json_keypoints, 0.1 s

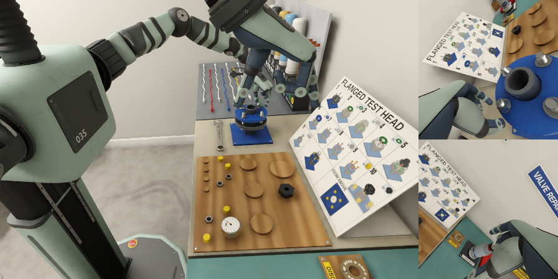R 509 -104 426, -1 0 -100, 100 1 -1, 61, tips 13 -11 103, 13 89 104, 5 37 62, -9 34 56. L 545 490 116, 0 -1 -100, -80 60 -1, 19, tips 13 -17 105, 13 -61 105, 5 -36 62, -8 -34 55. Base. Camera 464 -390 573, -14 79 -59, 99 13 -6
{"right": {"points": [510.5, -103.0, 546.5, 469.2, -103.7, 426.8, 549.8, -103.3, 426.2], "thumb": [12.7, -10.6, 103.2], "index": [12.7, 88.9, 103.7], "middle": [5.1, 36.6, 62.3], "ring": [-8.6, 33.9, 55.6]}, "left": {"points": [544.2, 491.3, 236.3, 529.2, 502.1, 116.2, 559.8, 478.8, 116.4], "thumb": [12.8, -17.3, 104.5], "index": [12.5, -60.6, 105.5], "middle": [5.5, -36.3, 62.1], "ring": [-8.3, -34.3, 55.2]}, "base": [0.0, 0.0, 0.000]}

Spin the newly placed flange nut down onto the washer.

{"right": {"points": [509.6, -103.6, 546.9, 468.4, -104.2, 427.2, 549.0, -103.7, 426.6], "thumb": [12.7, -10.6, 103.3], "index": [12.8, 88.0, 104.2], "middle": [5.0, 36.7, 62.3], "ring": [-8.3, 33.6, 55.9]}, "left": {"points": [542.0, 495.4, 235.8, 527.6, 506.0, 115.7, 557.4, 483.3, 115.9], "thumb": [12.8, -18.3, 104.5], "index": [12.4, -60.3, 105.5], "middle": [5.4, -36.3, 62.2], "ring": [-8.2, -34.2, 55.3]}, "base": [0.2, 0.1, 0.000]}
